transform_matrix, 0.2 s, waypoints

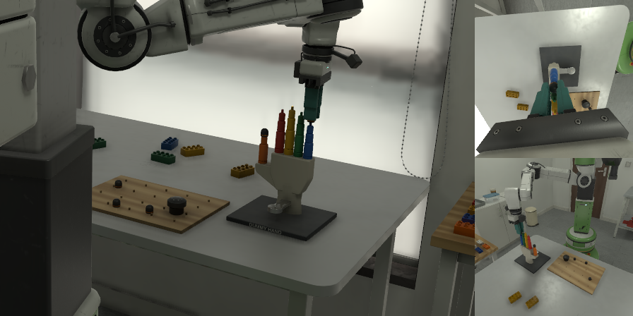R 815 -309 254, 0 0 -100, -98 21 0, 17. Base. Camera -857 -366 651, 95 12 -29, 15 -99 6
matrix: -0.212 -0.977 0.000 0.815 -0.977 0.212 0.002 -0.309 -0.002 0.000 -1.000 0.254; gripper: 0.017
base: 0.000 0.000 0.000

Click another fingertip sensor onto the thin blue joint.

matrix: -0.338 -0.941 0.000 0.815 -0.941 0.338 0.002 -0.309 -0.002 0.000 -1.000 0.251; gripper: 0.000
